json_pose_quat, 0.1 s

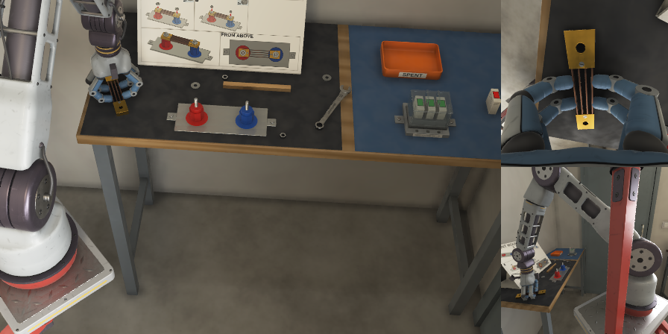R 651 337 849, 0 0 -100, 93 -37 0, 22, tips 18 -21 129, 18 17 129, -18 18 130, -18 -19 130. Base. Camera 115 -784 2095, 41 46 -78, 77 -63 3
{"arm": {"position": [0.651, 0.337, 0.849], "rotation": [0.002, 0.827, 0.562, 0.000], "gripper": 0.022, "thumb": [0.018, -0.021, 0.129], "index": [0.018, 0.017, 0.129], "middle": [-0.018, 0.018, 0.130], "ring": [-0.018, -0.019, 0.130]}, "base": [0.000, 0.000, 0.000]}

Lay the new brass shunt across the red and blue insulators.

{"arm": {"position": [0.651, 0.337, 0.848], "rotation": [0.001, 0.827, 0.563, 0.000], "gripper": 0.006, "thumb": [0.018, -0.015, 0.127], "index": [0.018, 0.007, 0.124], "middle": [-0.018, 0.006, 0.125], "ring": [-0.018, -0.007, 0.124]}}
